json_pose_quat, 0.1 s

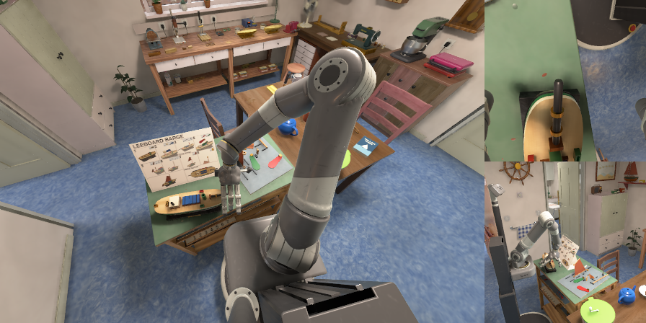R 361 141 125, -20 13 -97, -98 2 21, 152, tips 0 -91 176, 30 124 157, 0 89 179, -30 123 158. Camera 11 142 869, 56 -11 -82, -20 -98 0
{"arm": {"position": [0.361, 0.141, 0.125], "rotation": [0.029, 0.691, -0.713, -0.117], "gripper": 0.152, "thumb": [0.000, -0.091, 0.176], "index": [0.030, 0.124, 0.157], "middle": [0.000, 0.089, 0.179], "ring": [-0.030, 0.123, 0.158]}}

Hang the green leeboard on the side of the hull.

{"arm": {"position": [0.366, 0.137, 0.134], "rotation": [0.036, 0.671, -0.732, -0.111], "gripper": 0.135, "thumb": [0.000, -0.080, 0.175], "index": [0.030, 0.124, 0.158], "middle": [0.000, 0.078, 0.178], "ring": [-0.030, 0.125, 0.157]}}
